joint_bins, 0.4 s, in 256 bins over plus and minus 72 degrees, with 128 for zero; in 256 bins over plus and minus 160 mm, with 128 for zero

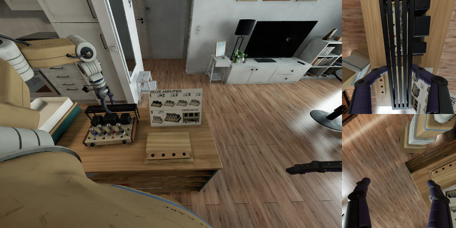R joints 130 39 -105 122 -83 32 81, 318 -257 1278, 0 0 -100, 0 100 0, 126, tips 0 -74 146, 0 74 147. L joints 122 70 -131 82 -81 11 -47, 339 565 1145, 1 0 -100, 84 55 1, 49, tips 0 35 146, 0 -31 146. Torso joints 714. Base. Head 29 46. Camera 86 41 1584, 61 33 -72, 48 -88 0

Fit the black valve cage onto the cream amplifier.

128 128 128 128 128 128 128 255 128 128 128 128 128 128 130 137 124 106 126 127 99 71 128 128 128 128 128 128 128 128 128 128 128 128
